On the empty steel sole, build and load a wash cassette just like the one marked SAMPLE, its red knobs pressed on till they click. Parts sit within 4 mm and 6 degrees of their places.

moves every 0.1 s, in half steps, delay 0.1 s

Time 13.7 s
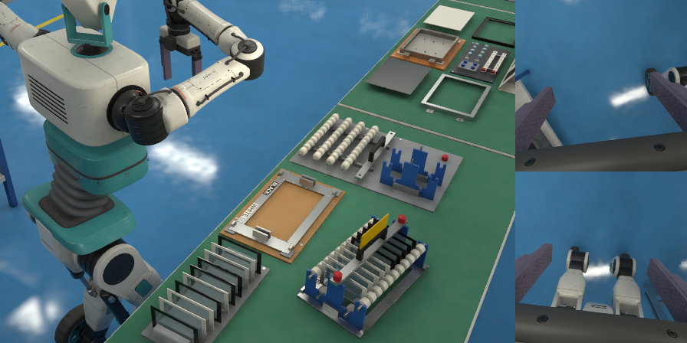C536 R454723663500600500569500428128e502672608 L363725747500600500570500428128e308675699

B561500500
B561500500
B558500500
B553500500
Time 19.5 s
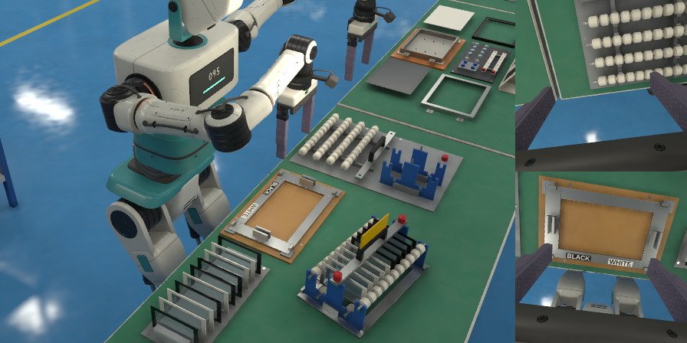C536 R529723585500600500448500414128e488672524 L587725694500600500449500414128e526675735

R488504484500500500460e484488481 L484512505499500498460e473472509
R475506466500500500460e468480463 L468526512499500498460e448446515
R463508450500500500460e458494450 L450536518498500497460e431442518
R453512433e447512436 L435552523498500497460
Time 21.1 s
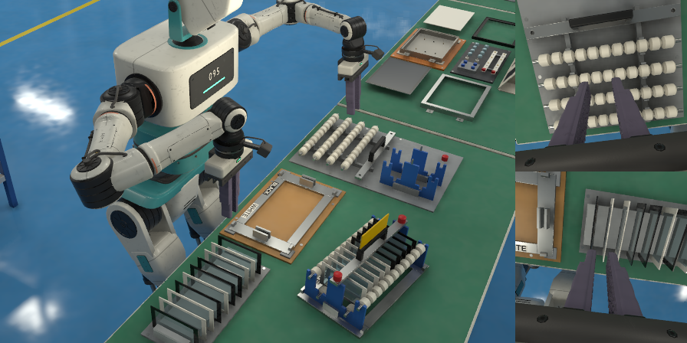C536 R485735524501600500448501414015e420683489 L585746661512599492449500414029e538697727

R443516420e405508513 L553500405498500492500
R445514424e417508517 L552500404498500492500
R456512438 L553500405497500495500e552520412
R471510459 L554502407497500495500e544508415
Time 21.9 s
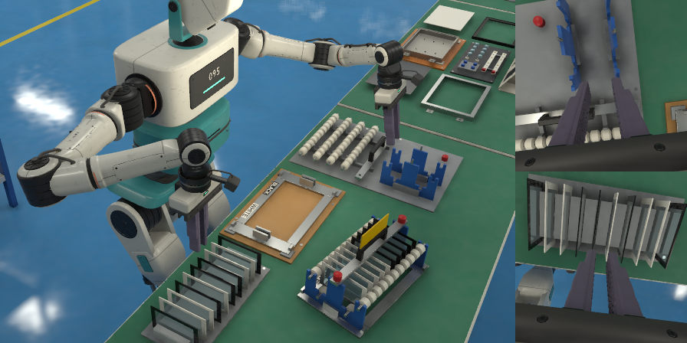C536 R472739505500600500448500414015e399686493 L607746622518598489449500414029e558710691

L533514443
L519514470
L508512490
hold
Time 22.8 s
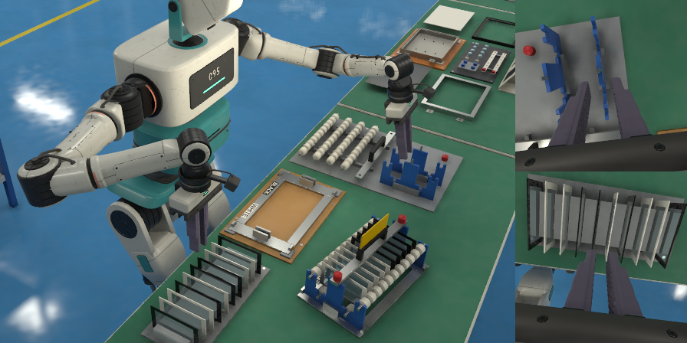C536 R472739505500600500448500414015e399686493 L613749612521597488449500414029e560711678

L526544485
L525546483
L517542490499500498500
L507536496
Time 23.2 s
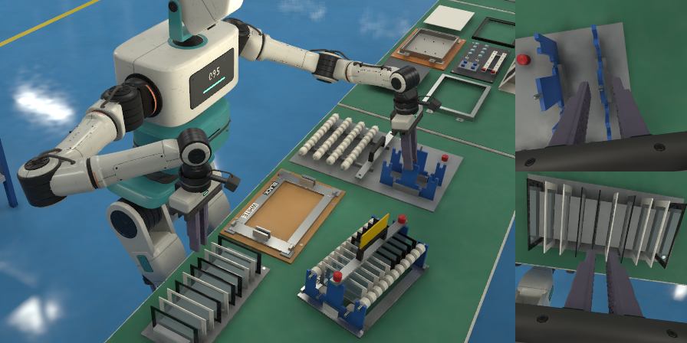C536 R472739505500600500448500414015e399686493 L619759609521597488448500414029e560713674

L502526499
L500516500
hold
hold
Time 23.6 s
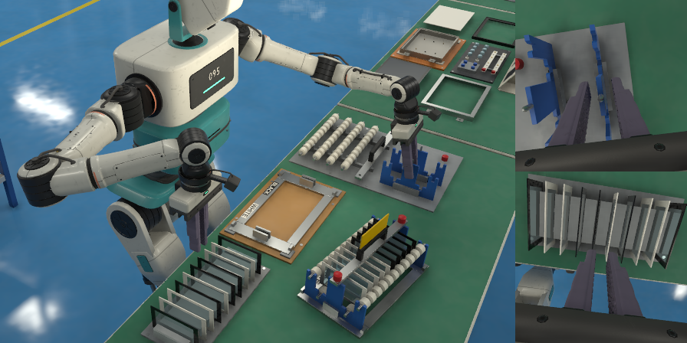C536 R472739505500600500448500414015e399686493 L619764608521597487449500414029e559715674

hold
L500500500500500500470
hold
hold
hold
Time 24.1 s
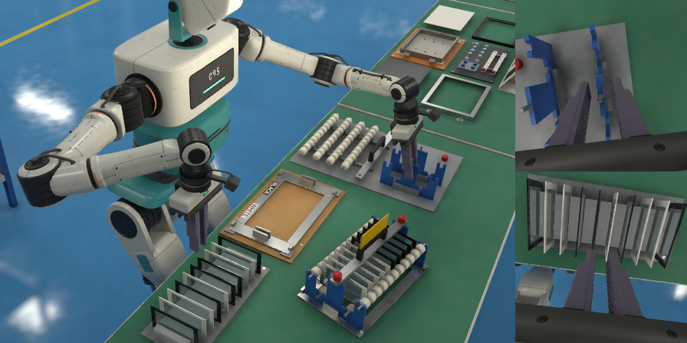C536 R472739505500600500448500414015e399686493 L619764608521597487449500414011e559715674

hold
hold
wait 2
L500472500
L498444501
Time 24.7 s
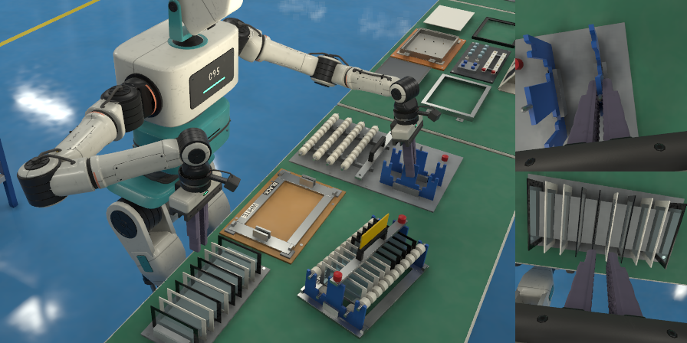C536 R472739505500600500448500414015e399686493 L619762608521597487448500414006e559714674

L490426499
L476424496
L450438490
L422458486e500496516
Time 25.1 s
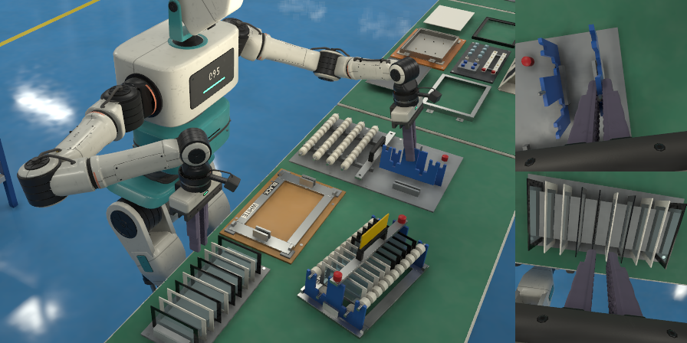C536 R472739505500600500448500414015e399686493 L615748608522597487449500414006e561710674

L406480484e499498522
L400494481e501488525
L395502481e502484522
L394502482e503478517
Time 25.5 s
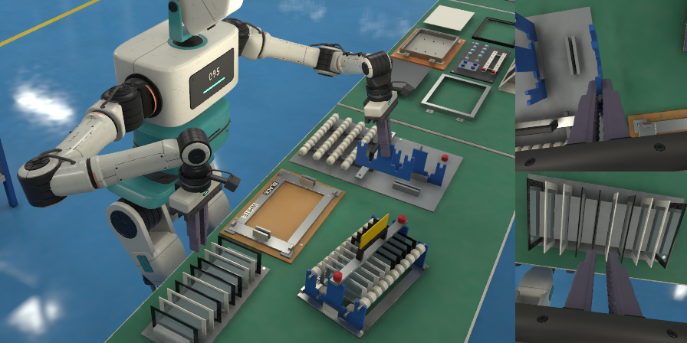C536 R472739505500600500448500414015e399686493 L595744604523597487449501414006e561709679

L394504480e506474506
L395504477e509470495
L396502471e509474480
L399502465e510472462
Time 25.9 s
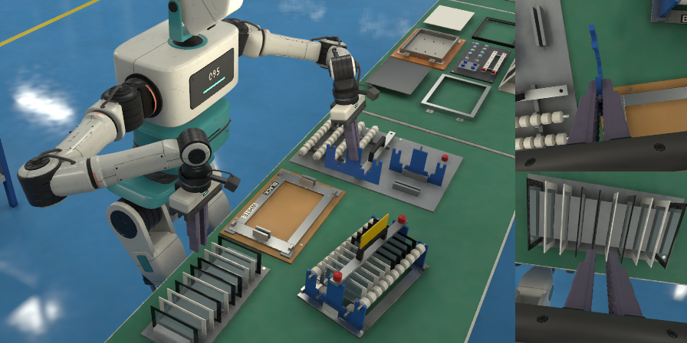C536 R472739505500600500448500414015e399686493 L569744599522597487449501414006e562702678

L403502456e509468445
L406502449e507466435
L408502444e504460425
L415502439e495476414
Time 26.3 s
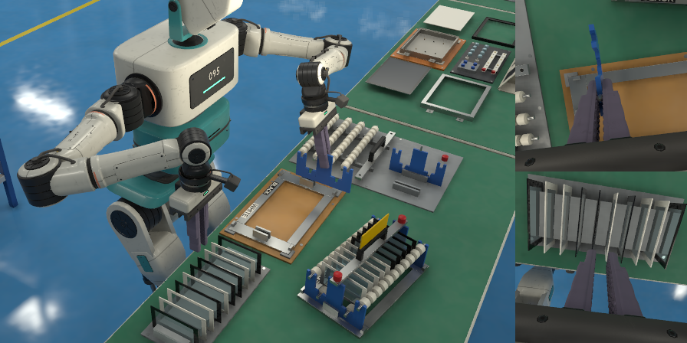C536 R472739505500600500448500414015e399686493 L548745588522597488449501414006e564694663

L419500435e487488408
Re502504499 L420500429e482472404
L423500427e473470404
L424500429e466484408
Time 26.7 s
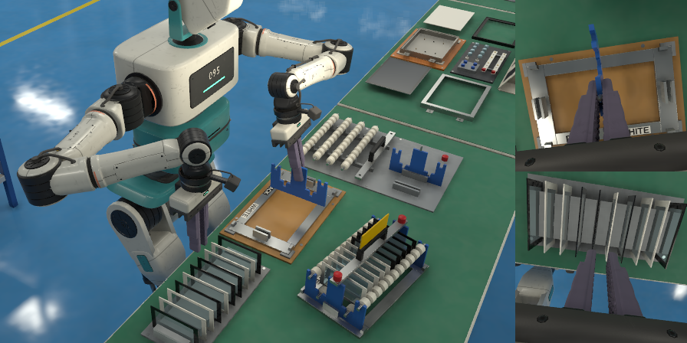C536 R472739505500600500448500414015e399685493 L533745575522597488449501414006e561690647

L424500429
L425506430
L434514437
L450522451
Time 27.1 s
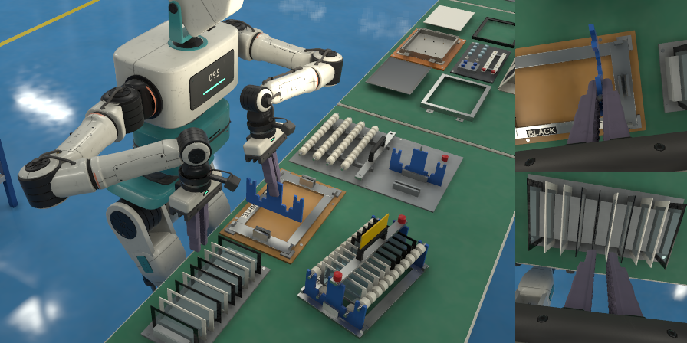C536 R472739504500600500448500414015e399686493 L516746559521597488449501414006e551688626

L472522473
L489518490
L499510498
hold
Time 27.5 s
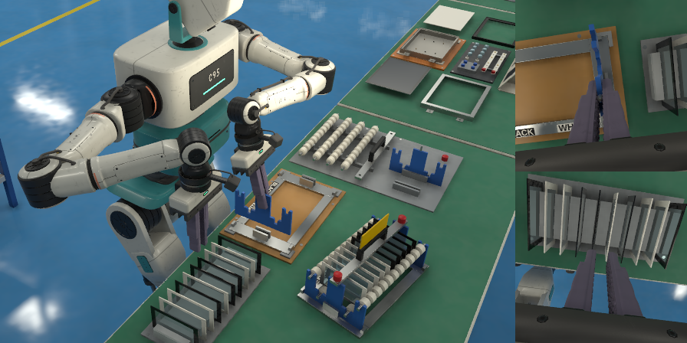C536 R472739505500600500448500414015e399686493 L511751554521597487449500414006e545691619

L500500500
hold
L500502500
L500516500
L500532500
L500542500
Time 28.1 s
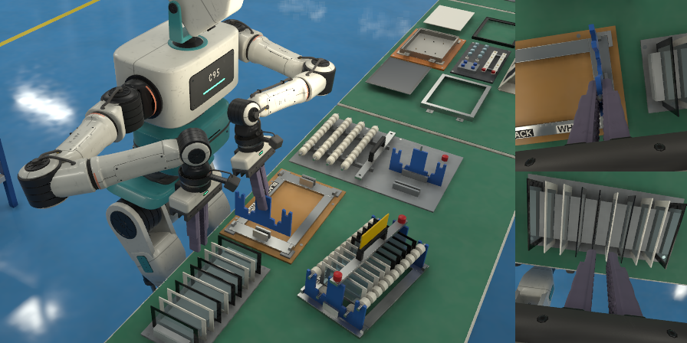C536 R472739505500600500448500414015e399686493 L511752554521597487448500414006e545692619

L500542500
L500532500
L500520500
L500510500
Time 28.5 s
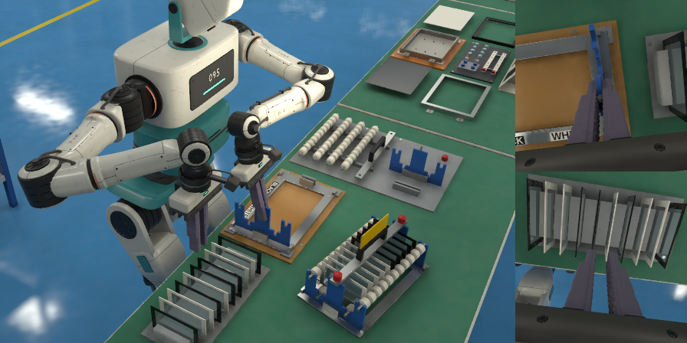C536 R472739505500600500448500414015e399686493 L511761554521597487449500414006e545697619

hold
hold
L500502500500500500524
hold
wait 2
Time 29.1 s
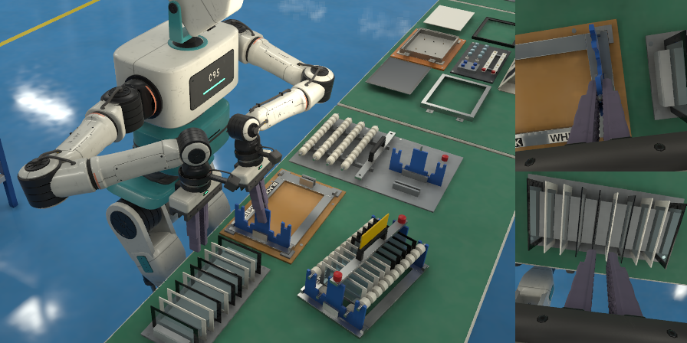C536 R472739505500600500448500414015e399686493 L511762554521597487449500414011e545697619

hold
hold
hold
hold
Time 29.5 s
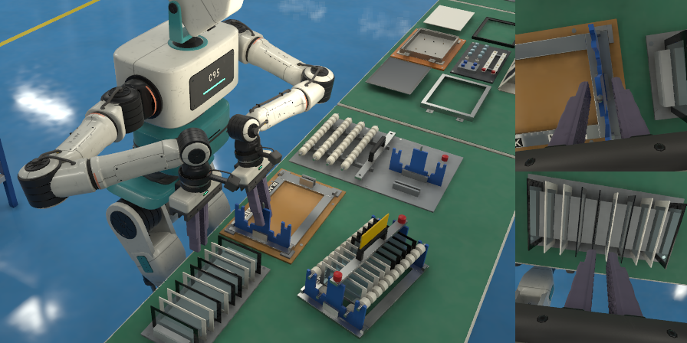C536 R472739505500600500448500414015e399686493 L511762554521597487449500414030e545697619

hold
L500470500
L500440500e501466497
L501424502e501456497
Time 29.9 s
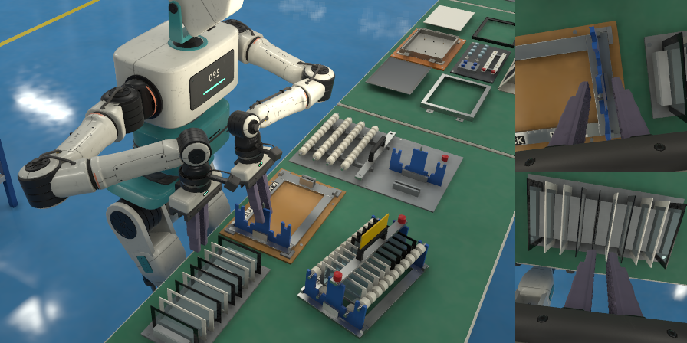C536 R472739505500600500448500414015e399686493 L511756554521597487449500414030e545694619

L504420502e505454501
L520434514
L543454528e531464540
L566474544e543460563
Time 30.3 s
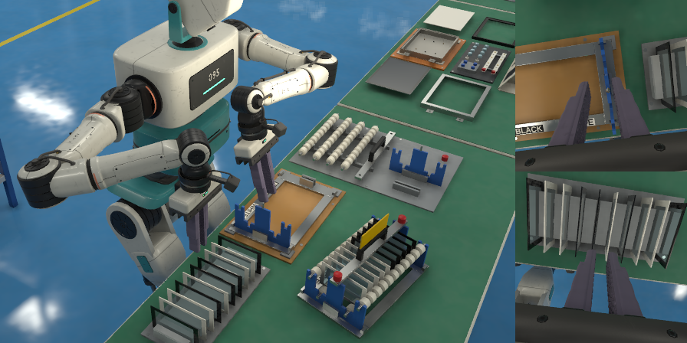C536 R472739504500600500448500414015e399686493 L515741557521597487448500414030e549685623

Re502498499 L582492555e550482580
L589500559e548500588
L589504559
L589506559
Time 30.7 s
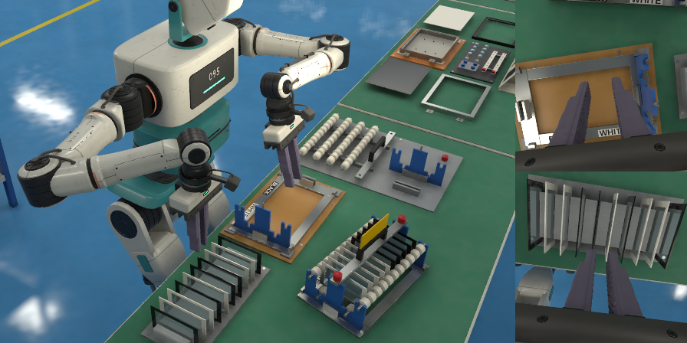C536 R472739505500600500448500414015e399686493 L534741570521597487448500414030e559683642

L589504559
L590506560
L590506560
L589506559
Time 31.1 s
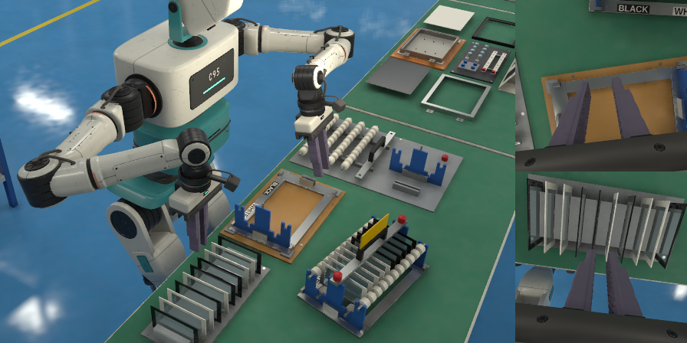C536 R472739505500600500448500414015e399686493 L554742583521597487448500414030e564686662

L589504559e503500582
L589504559e499500575
L590506560
L590508560
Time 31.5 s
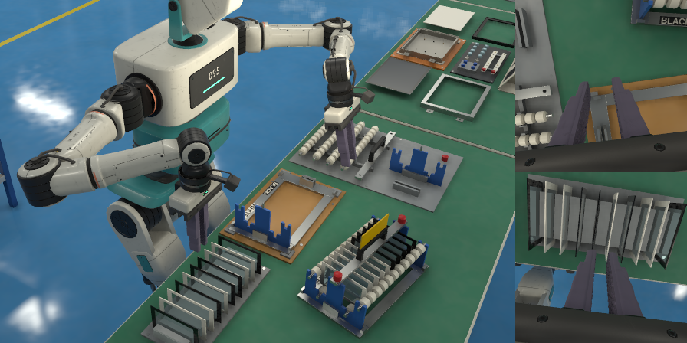C536 R472739505500600500448500414015e399685493 L574743596521597487448500414030e564687679

L590506560
L589504559
L587504560
L589504559
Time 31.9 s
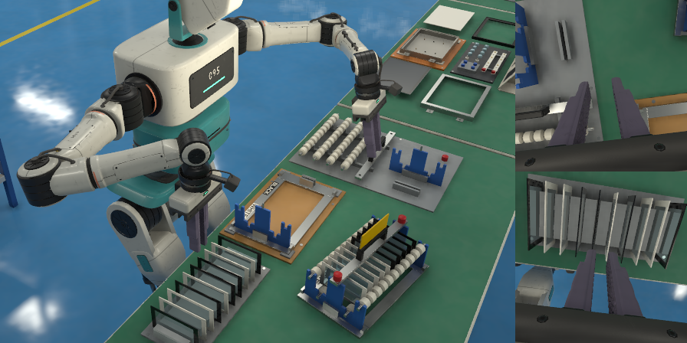C536 R472739505500600500448500414015e399685493 L594744609521597487448500414030e562688690

L589504559
L589506559
L587508560
L580512555
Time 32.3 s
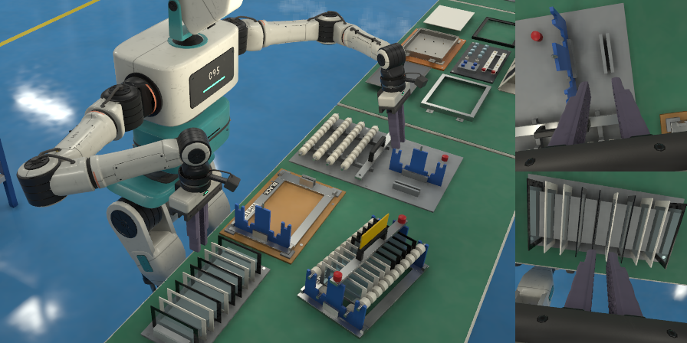C536 R472739505500600500448500414015e399685493 L613746622520597487448500414030e560689694

L566516544
L542516526
L518514510
L505508501
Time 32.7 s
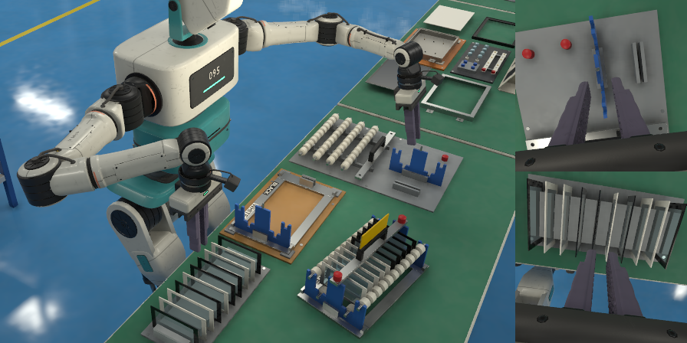C536 R472739505500600500448500414015e399685493 L623749629521597487448500414030e560691694

hold
L500500500
hold
L502502499
L510516494
L521532488
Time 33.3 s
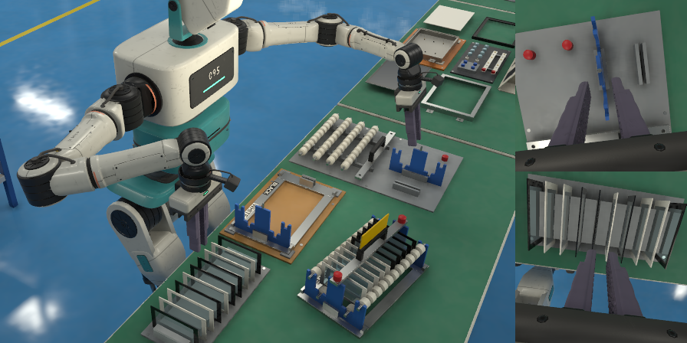C536 R472739505500600500448500414015e399685493 L624750629521597487449500414030e561691693

L526544485
L524548486
L515542491
L507534496e502506492
